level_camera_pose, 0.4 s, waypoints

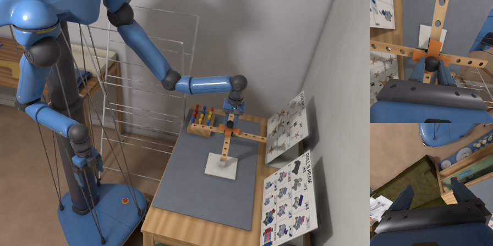R -326 1032 893, 11 99 -8, 58 0 81, 94. L 282 919 1161, 0 100 0, -97 0 22, 33. Base. Camera 2004, 4 63 78, 100 -7 0
R419758473511599492558500581094 L571730540500600500403500522033 B500500500

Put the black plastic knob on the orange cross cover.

L570732540500600500403500523001
